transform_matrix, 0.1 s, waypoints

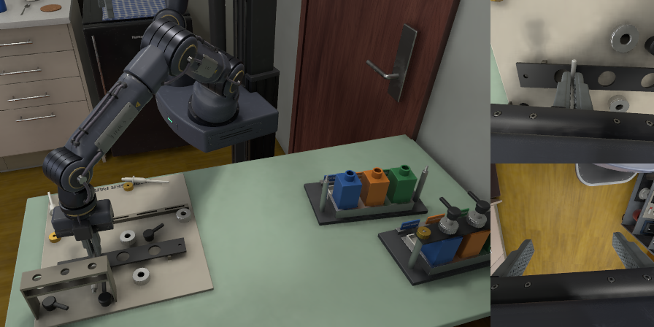R 252 -279 305, 0 0 -100, 0 100 0, 110. L 514 509 56, 0 1 -100, -97 26 0, 4. Base. Camera 510 1196 775, -37 -69 -62, -88 47 1
right matrix: -1.000 0.000 -0.002 0.252 0.000 1.000 0.000 -0.279 0.002 0.000 -1.000 0.305; gripper: 0.110
left matrix: -0.260 -0.966 0.001 0.514 -0.965 0.260 0.008 0.509 -0.008 0.001 -1.000 0.056; gripper: 0.004
base: 0.000 0.000 0.000

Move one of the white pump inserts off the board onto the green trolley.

right matrix: -1.000 0.000 0.000 0.251 0.000 1.000 0.001 -0.279 0.000 0.001 -1.000 0.305
left matrix: -0.266 -0.964 -0.004 0.483 -0.964 0.266 0.000 0.472 0.001 0.004 -1.000 0.076; gripper: 0.000
base: 0.000 0.000 -0.001
